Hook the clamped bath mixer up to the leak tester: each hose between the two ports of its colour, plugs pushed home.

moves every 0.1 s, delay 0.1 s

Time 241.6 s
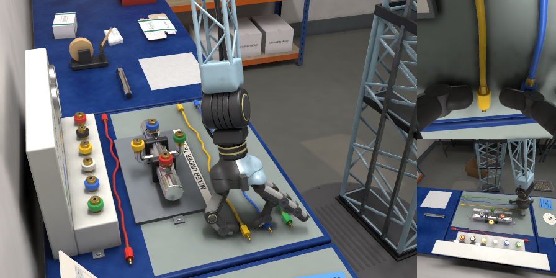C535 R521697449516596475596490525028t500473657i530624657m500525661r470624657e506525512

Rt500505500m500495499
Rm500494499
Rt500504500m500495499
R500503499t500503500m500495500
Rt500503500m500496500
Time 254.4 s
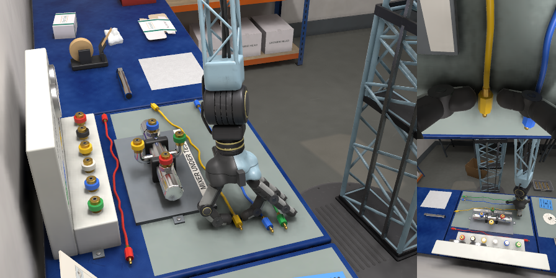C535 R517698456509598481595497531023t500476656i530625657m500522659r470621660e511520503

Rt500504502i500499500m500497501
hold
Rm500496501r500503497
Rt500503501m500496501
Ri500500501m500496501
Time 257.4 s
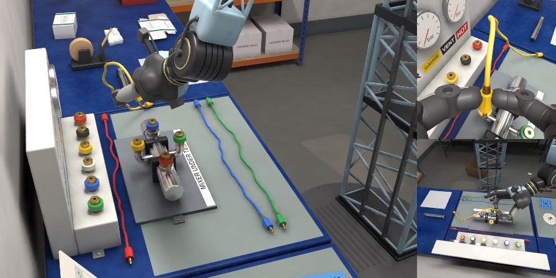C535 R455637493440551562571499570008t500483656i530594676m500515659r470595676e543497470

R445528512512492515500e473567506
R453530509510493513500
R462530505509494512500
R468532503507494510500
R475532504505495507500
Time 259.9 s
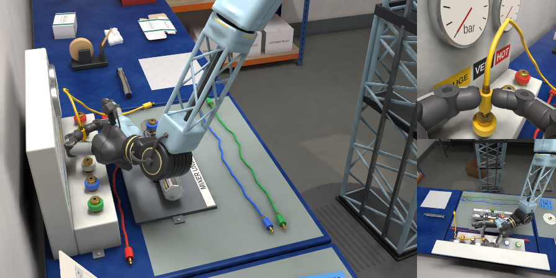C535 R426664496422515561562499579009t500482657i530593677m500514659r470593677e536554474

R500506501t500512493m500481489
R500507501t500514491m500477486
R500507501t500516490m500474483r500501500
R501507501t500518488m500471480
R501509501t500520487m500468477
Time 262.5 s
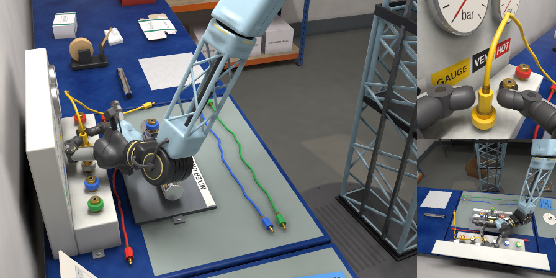C535 R426667496422515561561499579023t500475658i530614665m500522660r470614666e535557475

R529481488498511492500t500498500i500507494r500510491
R531480493497515489500r500511490
R524477499495518489500r500506495
R519479505494521488500r500503497
R517481509493522489500r500504497
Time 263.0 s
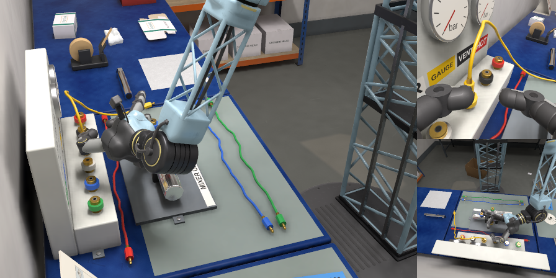C535 R440658492439528574575492565028t500474658i530624657m500524660r470620661e533540474

R516482511491523491500r500505496
R514484512489523493500r500505496
R512486513488523495500
R512489515488523497500
R512491516487522500500
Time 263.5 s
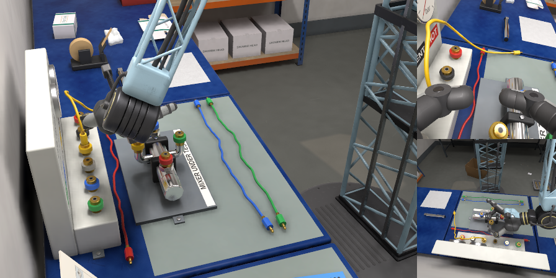C535 R449650498476549584593488534028t500473658i530624657m500524660r470624657e522526485

R511492517487522502500
R510493518487522504500
R509495519487522506500
R508496520488522507500e484473535
R507497520489522508500
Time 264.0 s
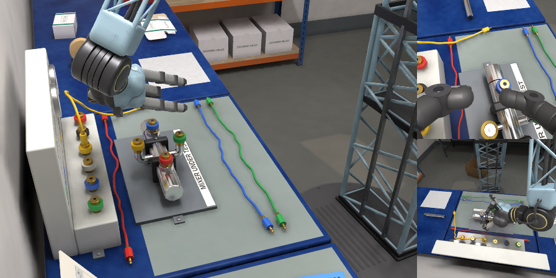C535 R455647506503567574600498498028t500473658i530624657m500524660r470623658e513512500

R505499520490521509500
R504500520491521510500
R504500520492522510500
R503501520493522510500
R502502520494522510500
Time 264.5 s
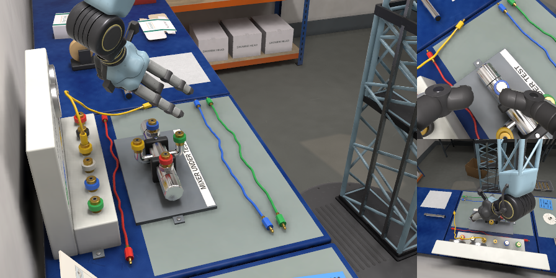C535 R459647518516582556588513455028t500473658i530624657m500524660r470623658e508498517

R502503520494522509500
R501503520495523508500
R501504520495523508500
R500505518495523507500
R500504517495523507500
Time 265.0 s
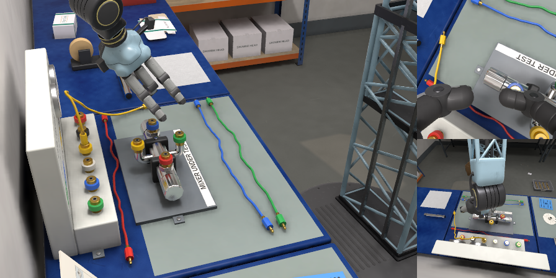C535 R459649527521588541563520425028t500473658i530624657m500524660r470623658e506493526

R499504518495523506500
R499504518495523506500
R499505517496524506500
R499505516496524506500
R499505515496523506500
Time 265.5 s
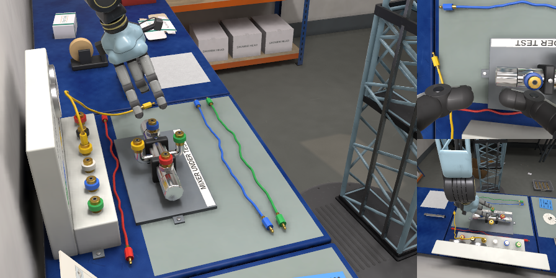C535 R459652536524594524523518404028t500473658i530624657m500524660r470623658e503490539

R498504515495523507500
R499505515496524507500
R499505515496523507500
R499505514496523507500
R498505514497523507500
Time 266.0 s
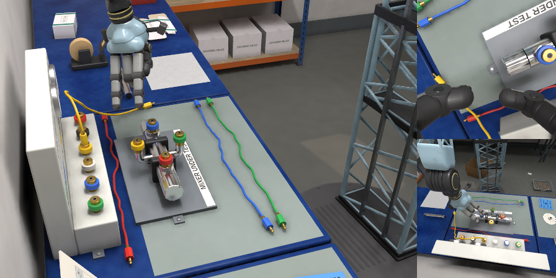C535 R458655543519598507478512403028t500473658i530624657m500524660r470623658e503487550

R498505514498523507500
R498506514498523508500
R498505513499523508500
R499506514500523508500
R498506514500523508500
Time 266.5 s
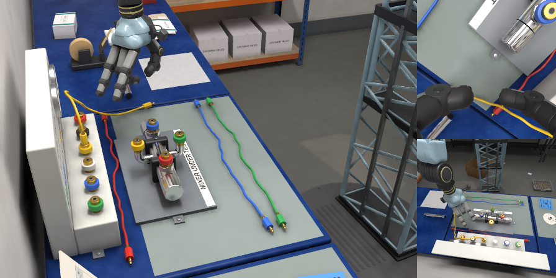C535 R457657550506600498438502422028t500473658i530624657m500524660r470623658e503484557

R498507513501523507500
R498507514502524507500
R499507513503524507500
R499507513504523507500
R498508514505523506500
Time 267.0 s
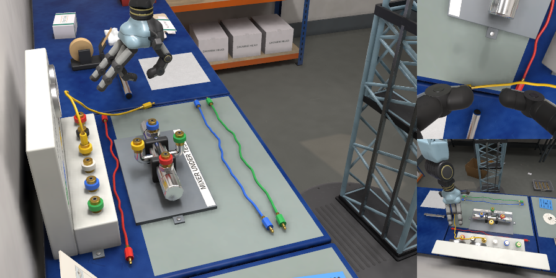C535 R456661558492600501410493456028t500473658i530624657m500524660r470623658e503484554

R498509514505523505500
R497509513506523504500
R498510514506523503500
R498511514507524502500
R497512515507524501500
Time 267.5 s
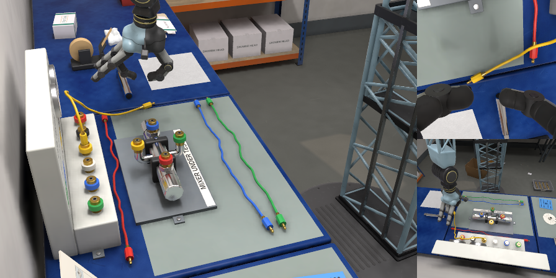C535 R454666565487598514401487497028t500473658i530624657m500524660r470623658e503491538

R497513514508523500500
R497515514508522499500
R497516513507521498500
R497516512506519498500e506545470
R498510508504511498500e503530484
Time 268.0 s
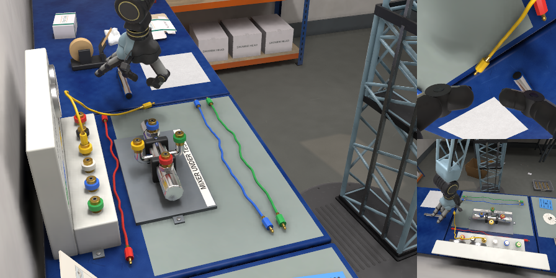C535 R453673573497595530408486537028t500473658i530624657m500524660r470623658e506510515

Re502511493
hold
hold
R500510504501506499500
R499519508502511498500
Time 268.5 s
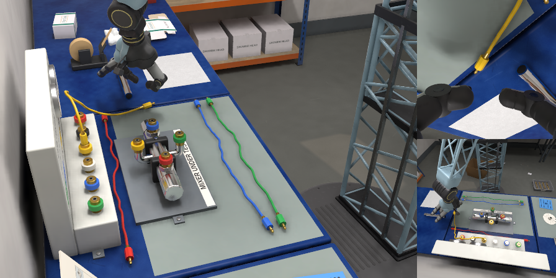C535 R452675575502594533412486545028t500473658i530624657m500524660r470623658e507518510

R499525508502511498500
R498523505502507499500
R500515503501503500500
hold
hold
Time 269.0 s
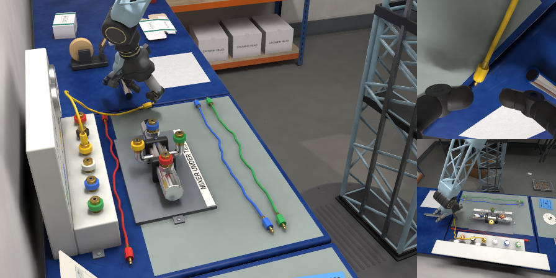C535 R452686578510593535419487558028t500473658i530624657m500524660r470623658e506533511

R500499500500500500500
hold
hold
R500504500
R500508500
